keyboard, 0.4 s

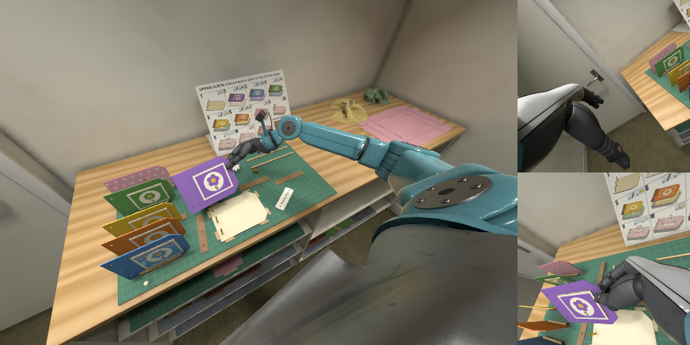R -94 411 414, -70 40 -59, -38 50 78, 0, tips 16 42 124, 22 52 125, 4 53 125. L -515 159 -88, 0 100 0, 60 0 -80, 96, tips 15 12 123, 21 -106 124, 4 -106 125. Base. Head -37 47. Camera 572, 0 73 68, 100 0 0

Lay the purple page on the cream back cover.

R> d22 f12 s7 k13 e1 l8
